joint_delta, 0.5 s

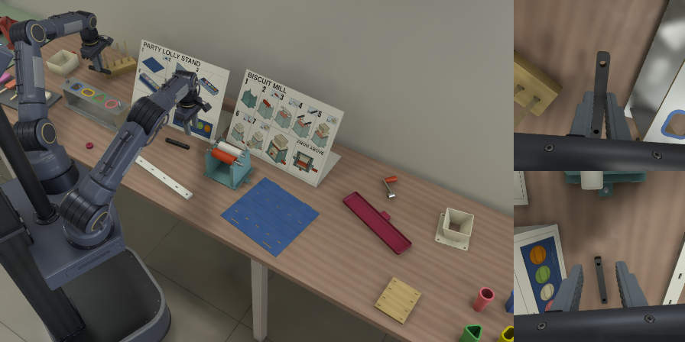R joints -21 58 10 62 -27 73 104, 559 17 130, -2 -1 -100, -91 -41 2, 36. L joints 42 32 6 68 -20 68 -91, 444 571 138, 1 0 -100, -86 -52 -1, 12. Torso joints 499. Base. Camera -68 -1255 1468, 39 53 -75, 80 -60 -1

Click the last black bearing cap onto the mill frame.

R435564499527489419564500 L364403472633495504826488 B500500500
